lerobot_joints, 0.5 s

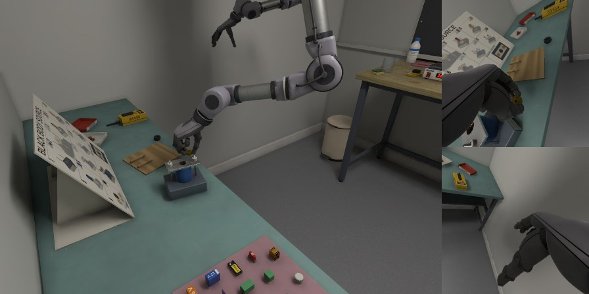R joints -30 67 126 29 -49 45, 402 -424 294, 0 0 -100, 100 0 0, 96, tips 15 -12 123, 26 105 124, 5 106 125, -16 106 122, -40 102 103. L joints -24 12 103 2 -42 14, 339 344 76, 0 0 -100, -99 -12 0, 16, tips 15 -30 124, 22 -60 125, 5 -62 125, -11 -40 60, -27 -38 55. Torso joints 781. Base. Camera 14 1092 564, 23 -83 -51, -97 -26 -2
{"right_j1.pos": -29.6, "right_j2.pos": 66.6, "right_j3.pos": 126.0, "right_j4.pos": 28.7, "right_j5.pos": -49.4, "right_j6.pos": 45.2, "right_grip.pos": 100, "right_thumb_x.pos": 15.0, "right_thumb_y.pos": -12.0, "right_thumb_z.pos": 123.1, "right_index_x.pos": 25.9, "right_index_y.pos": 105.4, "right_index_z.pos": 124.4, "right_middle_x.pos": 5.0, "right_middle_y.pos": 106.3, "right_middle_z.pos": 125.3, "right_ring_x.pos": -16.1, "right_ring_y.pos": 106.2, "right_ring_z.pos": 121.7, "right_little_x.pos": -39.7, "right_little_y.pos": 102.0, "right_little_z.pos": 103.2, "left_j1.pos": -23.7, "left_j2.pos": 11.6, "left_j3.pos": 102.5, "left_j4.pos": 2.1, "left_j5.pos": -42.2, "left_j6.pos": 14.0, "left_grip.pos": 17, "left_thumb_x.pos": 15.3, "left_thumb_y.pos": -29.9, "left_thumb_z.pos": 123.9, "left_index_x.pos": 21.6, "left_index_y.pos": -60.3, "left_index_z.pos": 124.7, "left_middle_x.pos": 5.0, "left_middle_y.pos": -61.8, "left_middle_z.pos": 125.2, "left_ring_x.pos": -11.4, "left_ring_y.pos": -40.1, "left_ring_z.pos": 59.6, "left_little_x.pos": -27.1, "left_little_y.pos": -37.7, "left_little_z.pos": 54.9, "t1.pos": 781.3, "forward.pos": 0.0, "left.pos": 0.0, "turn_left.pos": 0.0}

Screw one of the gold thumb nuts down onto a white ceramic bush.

{"right_j1.pos": -29.7, "right_j2.pos": 66.7, "right_j3.pos": 126.0, "right_j4.pos": 28.7, "right_j5.pos": -49.4, "right_j6.pos": 45.3, "right_grip.pos": 100, "right_thumb_x.pos": 15.0, "right_thumb_y.pos": -12.0, "right_thumb_z.pos": 123.1, "right_index_x.pos": 25.9, "right_index_y.pos": 105.4, "right_index_z.pos": 124.4, "right_middle_x.pos": 5.0, "right_middle_y.pos": 106.3, "right_middle_z.pos": 125.3, "right_ring_x.pos": -16.1, "right_ring_y.pos": 106.2, "right_ring_z.pos": 121.8, "right_little_x.pos": -39.7, "right_little_y.pos": 102.0, "right_little_z.pos": 103.2, "left_j1.pos": -38.0, "left_j2.pos": 33.5, "left_j3.pos": 116.0, "left_j4.pos": 5.6, "left_j5.pos": -42.0, "left_j6.pos": 35.2, "left_grip.pos": 1, "left_thumb_x.pos": 16.3, "left_thumb_y.pos": -45.9, "left_thumb_z.pos": 118.9, "left_index_x.pos": 20.6, "left_index_y.pos": -53.3, "left_index_z.pos": 122.7, "left_middle_x.pos": 5.0, "left_middle_y.pos": -52.8, "left_middle_z.pos": 121.2, "left_ring_x.pos": -11.6, "left_ring_y.pos": -42.0, "left_ring_z.pos": 56.0, "left_little_x.pos": -27.2, "left_little_y.pos": -39.0, "left_little_z.pos": 51.6, "t1.pos": 781.3, "forward.pos": -0.1, "left.pos": 0.2, "turn_left.pos": 0.0}
